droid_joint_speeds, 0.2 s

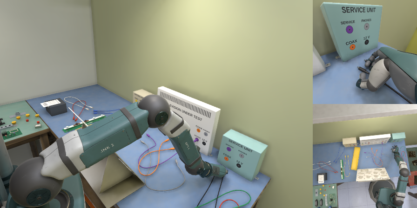R joints -6 63 89 -25 56, 759 107 11, 39 54 -75, 81 -58 0, 13, tips 17 27 106, 17 67 108, 6 43 74. Torso joints 623. Base. Camera 157 -439 720, 39 81 -43, 91 -41 5

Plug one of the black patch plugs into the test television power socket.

[-0.02, 0.11, -0.11, -0.01, 0.01, 0.87, 0.000, 0.000, 0.000, 0.000, 0.000, 0.000, 0.000, 0.000, 0.000, 0.000, 0.000, 0.000, 0.00]
